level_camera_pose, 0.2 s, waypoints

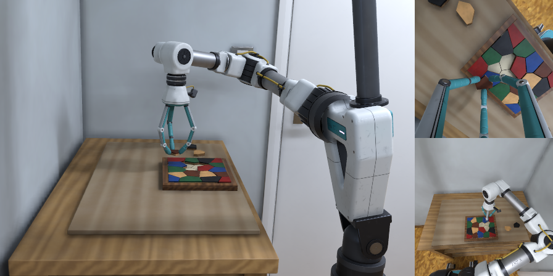R -86 399 1379, 0 100 0, 35 0 -94, 26, tips 0 -17 200, 17 11 200, -19 11 199. Base. Camera 476, 1 25 97, 100 -4 0
R479600595500600500535500406026t500500500i500500500m500500500 B500500500

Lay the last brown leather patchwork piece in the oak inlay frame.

R488601594501600500501500400012t500504499i495497499m506496498
